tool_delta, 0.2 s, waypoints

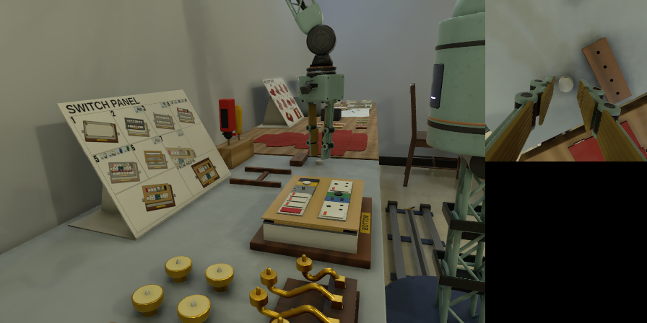R 242 255 1026, 0 100 0, -53 0 85, 40. Base. Camera 304, -1 26 96, 100 5 0

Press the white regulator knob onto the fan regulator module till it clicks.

R500499518500500500500 B500501500
